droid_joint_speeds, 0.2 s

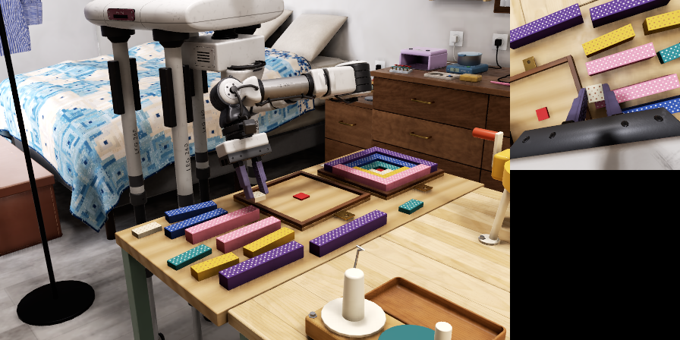R joints -11 103 81 122 100 95 -97, 586 -334 934, 43 -10 -90, -22 -98 0, 28. Torso joints 550. Camera 1337 -1129 1391, -64 68 -35, 74 68 -4

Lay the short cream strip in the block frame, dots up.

[-0.70, -0.06, -0.12, 0.41, -0.01, -0.04, 0.11, 1.00, 0.000]
